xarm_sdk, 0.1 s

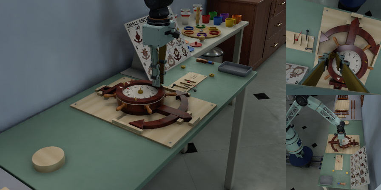R 856 -113 92, 0 0 -100, -8 100 0, 22. Base. Camera 175 898 657, 53 -71 -46, -80 -60 -1
arm.set_servo_cartesian([856.4, -113.0, 92.5, -180.0, -0.2, -175.3])
arm.set_gripper_position(106)
base.move(0.0, 0.0, 0.0)

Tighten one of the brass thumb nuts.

arm.set_servo_cartesian([855.5, -112.4, 92.6, -180.0, -0.2, -194.8])
arm.set_gripper_position(61)
base.move(-0.1, 0.0, 0.0)
